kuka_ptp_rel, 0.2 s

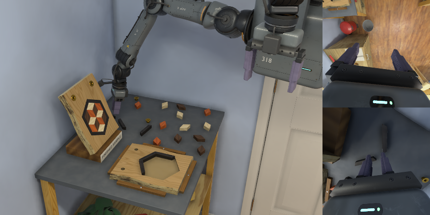R joints 25 98 -99 79 -8 13 -55, 131 -756 915, 13 -10 -99, -64 -77 0, 28. L joints 147 -5 -139 65 -77 72 141, 530 72 1472, 0 0 -100, 0 100 0, 94. Torso joints 744. Base. Camera 1312 288 1839, -72 -48 -50, -56 83 2

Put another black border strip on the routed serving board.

R: PTP_REL {A1 0.20, A2 -2.98, A3 0.64, A4 -7.71, A5 -1.86, A6 3.91, A7 4.19}
R: GRIP(28.1)
